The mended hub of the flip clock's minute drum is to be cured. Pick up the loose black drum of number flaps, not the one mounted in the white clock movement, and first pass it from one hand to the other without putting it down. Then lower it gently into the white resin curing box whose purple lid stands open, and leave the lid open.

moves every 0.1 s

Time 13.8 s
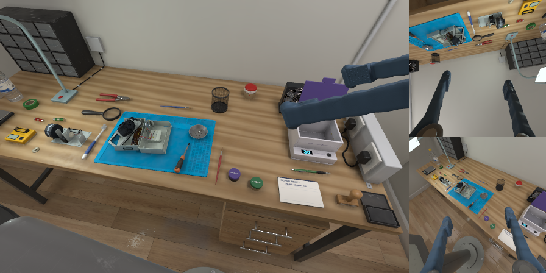C549 R542542306457568560580499560124e638547271 L373572325521545587412470536124e409489310

L500500500500500500497
L503504504501503503500
L507510510504508507494
L510516516506512511500
L512518518507514513493
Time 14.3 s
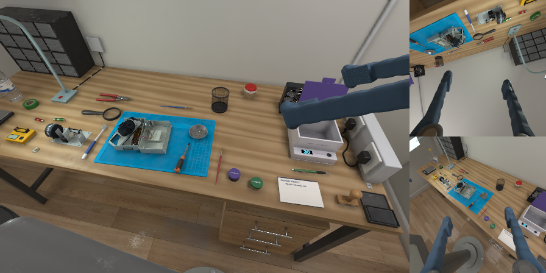C549 R542542306457568560580499560124e638547271 L375576329526543587419460543115e407490309

L513519519507514514500
L514520519507514514500
L513520519507514514500
L513520518507515515495
L513520518507515515500
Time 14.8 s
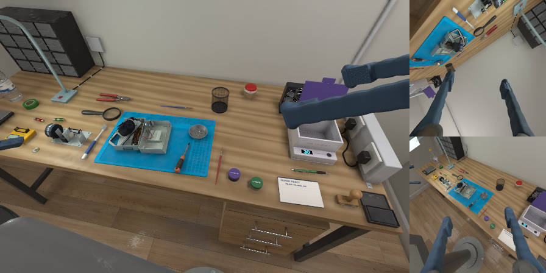C549 R542542306457568560580499560124e638547271 L381585337536540584442438554110e403493310

L514520519507515514497
L513520519507514514500e493508503
L513520519507514514497e494508503
L513520518507515515500e495508504
L513521518506515514497
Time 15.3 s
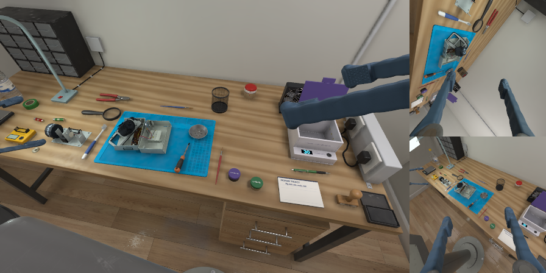C549 R542542307457568560580499560124e638547271 L387594346547539579472422556101e399498311

L513520519507515514500
L513520519507514514497
L513520518507514515500
L513520518507514515497
L513521518507515515500
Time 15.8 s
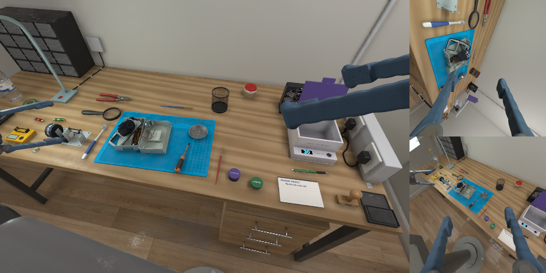C549 R542542306457568560580499560124e638547271 L393603355555542572503413549095e398503315

L513521519507515514497
L513521519507514514500
L513520519507514514497
L513520518507514515500e505509510
L512520518507515515497e505509510
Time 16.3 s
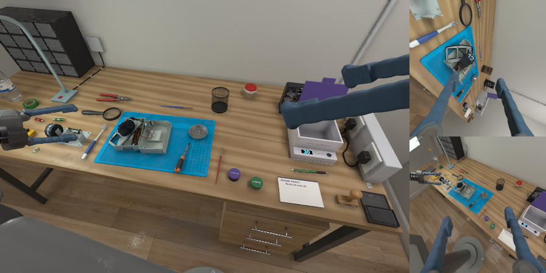C549 R542542306457568560580499560124e638547271 L399613363561547563532412535087e399508320

L512521518507515515500e506509510
L512521518507514514497
L513521519507514514500
L513520519507514515497
L512521519507515515500
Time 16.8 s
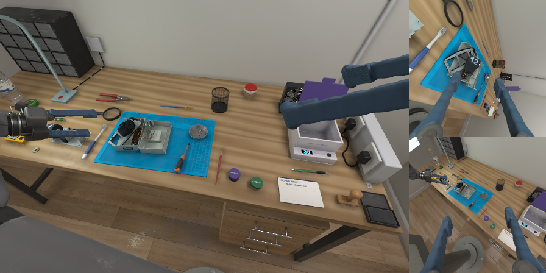C549 R542542307457568560580499560124e638547271 L405622372564555554558419514080e402513325

L512521518507515515497
L512521518507514514500
L512520518507514514500
L510516515506511512500
L507512511504508509500
